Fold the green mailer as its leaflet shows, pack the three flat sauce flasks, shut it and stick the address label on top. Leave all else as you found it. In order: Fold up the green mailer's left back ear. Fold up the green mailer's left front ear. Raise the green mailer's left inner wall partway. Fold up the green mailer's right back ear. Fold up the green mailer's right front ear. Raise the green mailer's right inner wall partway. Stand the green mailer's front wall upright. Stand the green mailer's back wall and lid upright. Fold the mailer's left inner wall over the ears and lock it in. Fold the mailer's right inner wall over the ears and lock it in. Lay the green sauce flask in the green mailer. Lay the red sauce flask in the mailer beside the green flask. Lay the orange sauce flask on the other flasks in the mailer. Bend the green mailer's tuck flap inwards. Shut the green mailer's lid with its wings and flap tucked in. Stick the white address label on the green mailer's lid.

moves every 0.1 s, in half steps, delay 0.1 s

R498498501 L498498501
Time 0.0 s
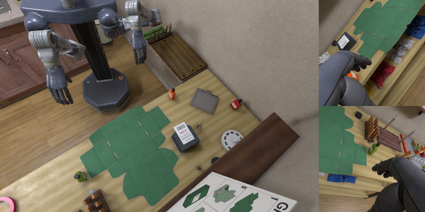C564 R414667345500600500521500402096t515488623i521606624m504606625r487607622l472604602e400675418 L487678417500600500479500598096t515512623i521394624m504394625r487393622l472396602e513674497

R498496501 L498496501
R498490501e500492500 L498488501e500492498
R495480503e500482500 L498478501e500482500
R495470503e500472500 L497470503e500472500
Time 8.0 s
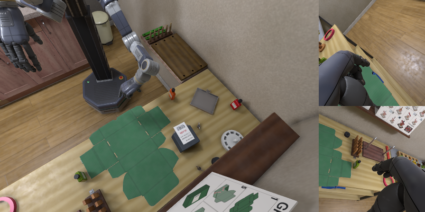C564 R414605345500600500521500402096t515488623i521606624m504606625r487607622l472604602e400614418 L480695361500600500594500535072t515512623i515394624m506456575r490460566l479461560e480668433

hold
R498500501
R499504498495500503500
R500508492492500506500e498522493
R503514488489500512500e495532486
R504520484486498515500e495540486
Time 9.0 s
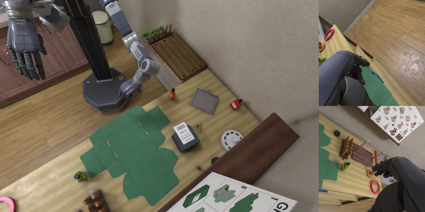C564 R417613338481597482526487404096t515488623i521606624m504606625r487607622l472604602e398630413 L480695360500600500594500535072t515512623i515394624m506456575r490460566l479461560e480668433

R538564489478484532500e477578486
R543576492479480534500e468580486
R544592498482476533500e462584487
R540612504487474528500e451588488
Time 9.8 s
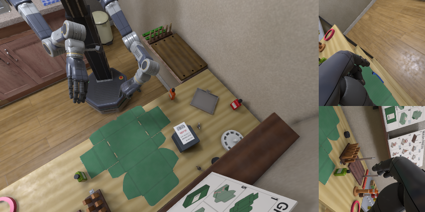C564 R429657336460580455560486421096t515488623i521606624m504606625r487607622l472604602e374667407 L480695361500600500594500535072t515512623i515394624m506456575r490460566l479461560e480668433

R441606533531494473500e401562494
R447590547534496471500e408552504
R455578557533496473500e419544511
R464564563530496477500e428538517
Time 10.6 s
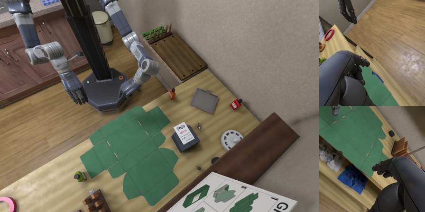C564 R414692359494600492564498423096t515488623i521606624m504606625r487607622l472604602e343686414 L480695361500600500594500535072t515512623i515394624m506456575r490460566l479461560e480668433

R492510531513498491500e483508512
R494504517e491504504
R497500505502500499500
hold
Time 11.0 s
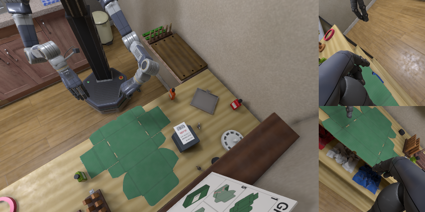C564 R413694365500600500565500424096t515488623i521606624m504606625r487607622l472604602e340688415 L480695361500600500594500535072t515512623i515394624m506456575r490460566l479461560e480668433

hold
hold
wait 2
R497498503
hold
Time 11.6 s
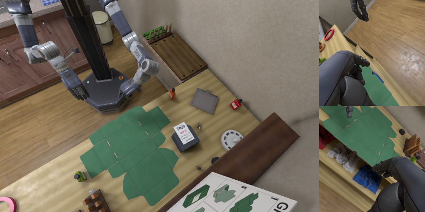C564 R413694365500600500565500424096t515488623i521606624m504606625r487607622l472604602e340688415 L480695361500600500594500535072t515512623i515394624m506456575r490460566l479461560e480668433

hold
hold
B502500501
B508499504
R498500501 B516497508
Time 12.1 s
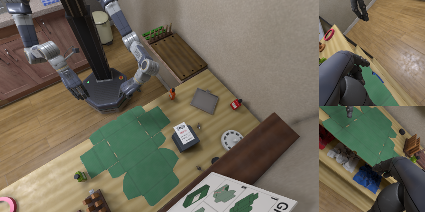C564 R413694365500600500565500424096t515488623i521606624m504606625r487607622l472604602e341688414 L480695360500600500594500535072t515512623i515394624m506456575r490460566l479461560e480668432

B523496512
B530495515
B536495518
B542494521
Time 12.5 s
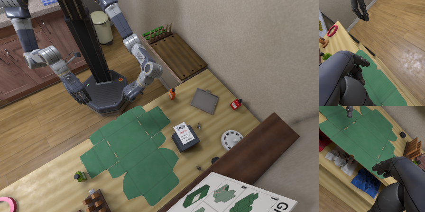C564 R419694354500600500568500427096t515488623i521606624m504606625r487607622l472604602e345688399 L486695353500600500592500539072t515512623i515394624m506456575r490460566l479461560e484668423

B546494523
B549493525
B551493526
B553492527
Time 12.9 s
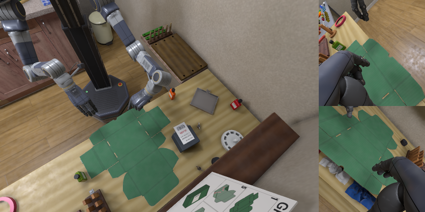C564 R430694336500600500573500432096t515488623i521606624m504606625r487607622l472604602e353688375 L497695340500600500589500545072t515512623i515394624m506456575r490460566l479461560e490668410

B553492527
B553493527
B551493526
B549493525
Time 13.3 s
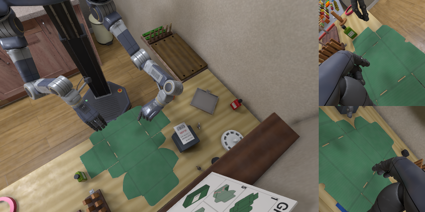C564 R445694317500600500578500438096t515488623i521606624m504606625r487607622l472604602e365688350 L511695326500600500585500553072t515512623i515394624m506456575r490460566l479461560e498668395

B545494523
B540494521
B534495518
B529495515
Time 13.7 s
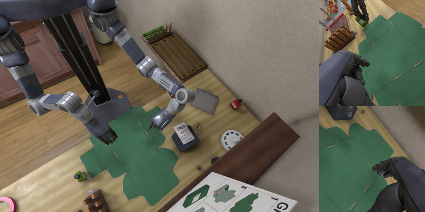C564 R458694302500600500583500444096t515488623i521606624m504606625r487607622l472604602e375688331 L524695316500600500581500558072t515512623i515394624m506456575r490460566l479461560e506669385

B522496511
B515498507
B507499504
hold
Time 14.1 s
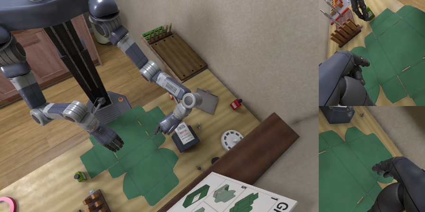C564 R464694296500600500584500446096t515488623i521606624m504606625r487607622l472604602e380688323 L530695311500600500579500561072t515512623i515394624m506456575r490460566l479461560e509669381

hold
hold
hold
hold
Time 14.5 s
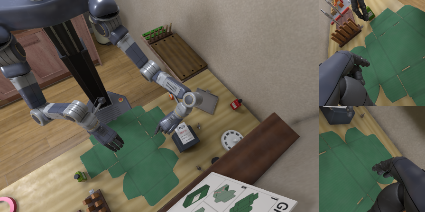C564 R464694297500600500584500446096t515488623i521606624m504606625r487607622l472604602e380688323 L529695312500600500579500561072t515512623i515394624m506456575r490460566l479461560e508668381

hold
hold
hold
hold
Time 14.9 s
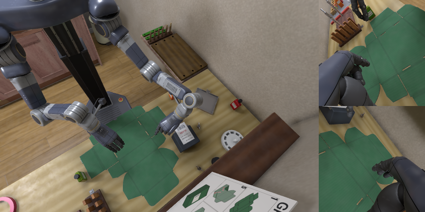C564 R464694296500600500584500446096t515488623i521606624m504606625r487607622l472604602e380688323 L530695312500600500579500561072t515512623i515394624m506456575r490460566l479461560e509668381

Rt500501500i500499500m500499500r500499500 Lt500499500i500501500
R498502500t500503501i500498501r500498500l500499501 Lt500491502i500509502
R498508500t500511503i500494502m500496501 L498502500t500489501i500512501
R498516501t500501500i500499500m500498500 L498504501t500486500i500515496
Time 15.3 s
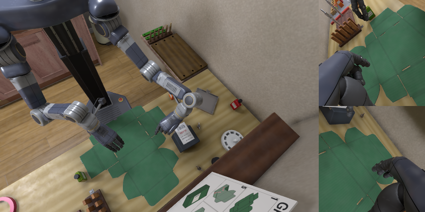C564 R464695296500600500584500446096t515490624i521604625m504606625r488605622l472604603e379688324 L530695312500600500579500561065t515507624i516400625m506456575r490460566l479461560e508668381

R498522501 L498506501t500488495i500512492
R498530500 L498508501t500489490i501514483
R498538500 L496510499t501488483i501511486
R498542500 L496512499t501490486i501510491
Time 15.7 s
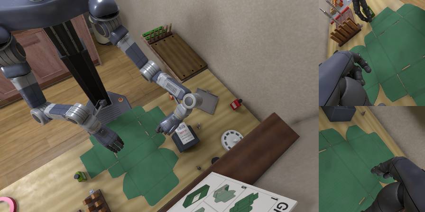C564 R464700296500600500584500446096t515490623i521599626m504604625r488605622l472603603e377690327 L530697312500600500579500561038t516491618i516420613m506456575r490460566l479461560e508669381

R498542500500502500500 L498516500t500491492i500503498
R496540499 L498520501t500497497i500503500
R498538500 L498520501t500498499i500501500
R498538501 L498520500t500497499i500504499m500500499r500500499l500500499
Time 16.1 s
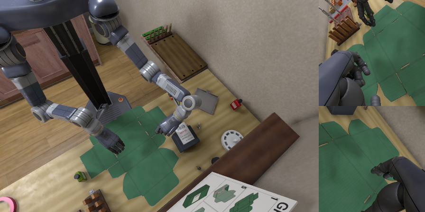C564 R464710296500600500584500445096t515490623i521599626m504604625r488605622l472603603e375693331 L530701311500600500579500561025t516481607i517426608m506456575r490460566l479461560e507670381

R498536501 L498522500t500498500i500501500r500499500
R498536501 L498522500t500497500i501504499r500500499
R498534501 L498522500t500493499i501508498m500500497r500500497l500500497
R498534501 L498522500t500501500i500501500m500500501r500500501l501500500
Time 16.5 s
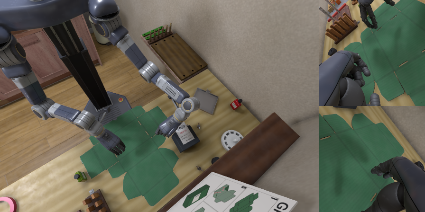C564 R464718296500600500584500446096t515490623i521599626m504604625r488605622l472603603e373695334 L530706311500600500579500561021t516478606i517430607m506456574r490460565l479461559e507671381

R498534500 L498522501500502500500t500501500i499496501m500500501l500500501
R498530500 L498522501t500503501r500500502
R498526501 L498522501l500500501
R498520501 L496520501
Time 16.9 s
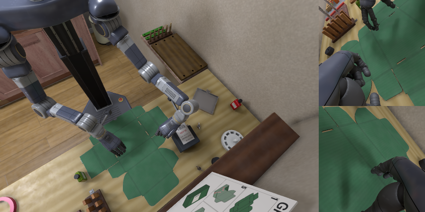C564 R464725295500600500584500445096t515490623i521599626m504604625r488605622l472603603e372696337 L530712311499600500580500560021t516478606i517428607m506456574r490460566l478461560e506672381

R498514501 L496518501
R498510501 L498516501
R498508501 L500510502
R498506501 L498506501
